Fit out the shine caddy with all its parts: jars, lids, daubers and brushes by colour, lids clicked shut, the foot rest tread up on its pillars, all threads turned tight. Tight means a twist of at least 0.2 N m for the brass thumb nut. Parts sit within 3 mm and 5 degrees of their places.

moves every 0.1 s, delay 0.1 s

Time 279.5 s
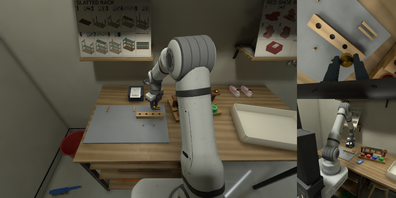C544 R512652392500600499564500577027e526534323 E500544

R549475522500461500500
R548476522500463499500
R547477521500467499500
R542485518501474500500
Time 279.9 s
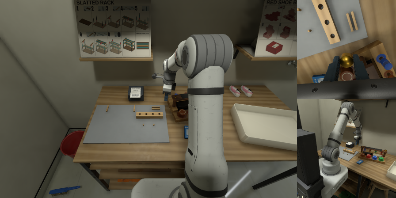C544 R531642401500600499516501599027e536534323 E500544

R534494515501481500500
R520503509500489500500
R509508505
R502508501
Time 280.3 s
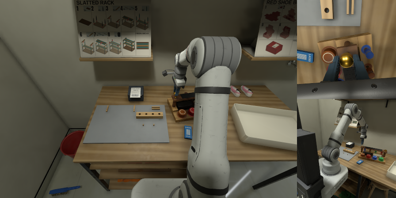C544 R545639408500600499488501599027e542536326 E500544

hold
hold
hold
hold
R500501500
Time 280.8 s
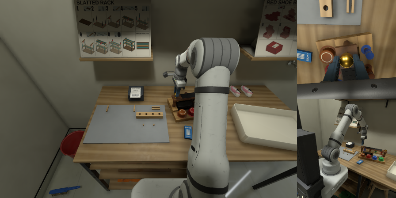C544 R546641408500600499487501599027e542537327 E500544

R500503500
R500505500
R500506499
R500506499
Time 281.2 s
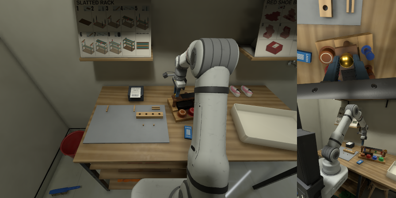C544 R546642408500600499487501599027e542537328 E500544

R500506500
R500506500
R500506500
R500505500
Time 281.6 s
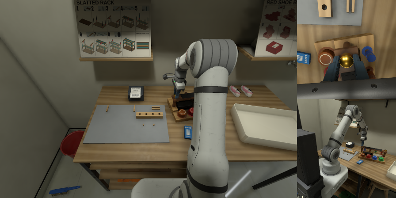C544 R546645408500600499487501599027e542538329 E500544

R500504499
R500499500
hold
hold
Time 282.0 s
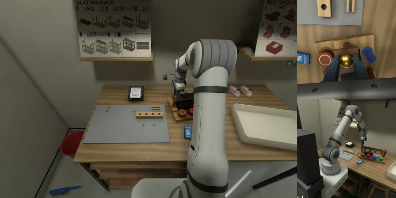C544 R546646408500600499487501599027e542539329 E500544

hold
hold
hold
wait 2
R500499500500521500504
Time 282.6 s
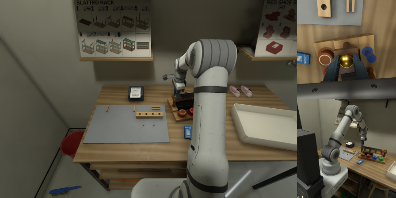C544 R546646408500600499487501599027e542538329 E500544

R500500500500543500500
R500500500500554500500
R500500500500555500500
R500500500500556500500
